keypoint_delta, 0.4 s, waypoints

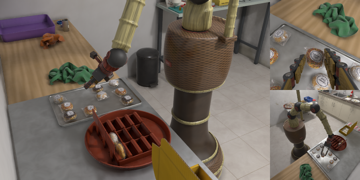R -218 685 1164, -51 71 49, 56 -16 81, 45. Base. Camera 778, -1 53 85, 100 1 0

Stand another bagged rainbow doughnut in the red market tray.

R509499498503505485473494487 B500500500
